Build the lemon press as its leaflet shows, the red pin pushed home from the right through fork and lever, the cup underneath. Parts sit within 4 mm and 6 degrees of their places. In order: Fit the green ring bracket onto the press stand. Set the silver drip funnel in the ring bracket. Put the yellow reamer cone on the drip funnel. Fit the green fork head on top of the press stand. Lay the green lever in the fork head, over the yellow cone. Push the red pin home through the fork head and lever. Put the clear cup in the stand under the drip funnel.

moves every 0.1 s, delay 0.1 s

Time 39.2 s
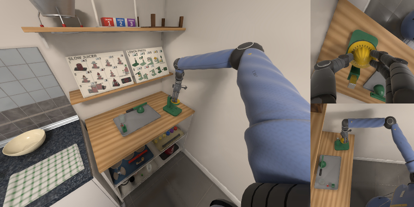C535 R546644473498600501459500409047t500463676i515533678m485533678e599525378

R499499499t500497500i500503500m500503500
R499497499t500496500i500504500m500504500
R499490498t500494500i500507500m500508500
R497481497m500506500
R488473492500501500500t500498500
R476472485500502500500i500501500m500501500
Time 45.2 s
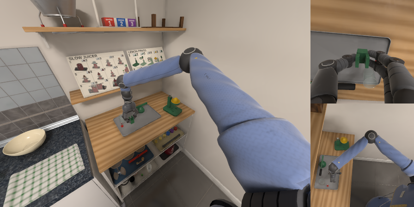C535 R448656420499600500422499437027t500475676i515524677m485524678e547528388

R549475539e532487497
R549475538500497499500e529488496
R549474538501497499500e526489496
R549475539501497500500e523490496
R548475539500498500500e520490495
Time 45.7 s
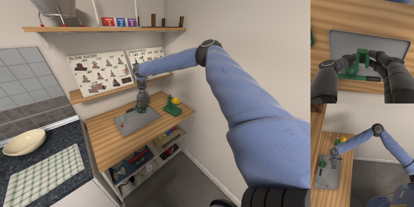C535 R473644441499600500426499433027t500475676i515524677m485524678e564521385

R548475539500497499500e515491495
R548475538501497499500e512492496
R549475538501497499500e510494497
R549475538e505495498
R546476537501498500500e500495499
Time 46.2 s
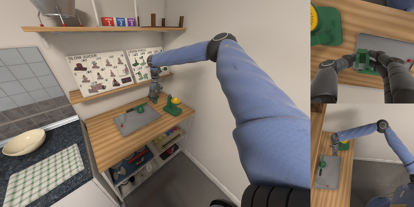C535 R499633462499600500429499429027t500475676i515524677m485524678e572516383

R541477533501498500500
R536480527501498499500
R530483523
R522486518
R516490512
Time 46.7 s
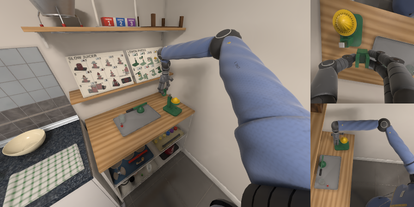C535 R518623478499600500431499427027t500475676i515524677m485524678e572514382

R509493506
hold
R500497498
hold
hold
R503498500500499500500
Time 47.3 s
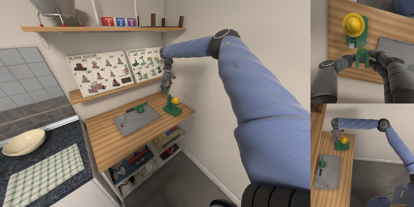C535 R522621481499600500431500427027t500475676i515524677m485524678e571513382

R510499503
R518501505499500500500
R523502507
R520505507
R514508504
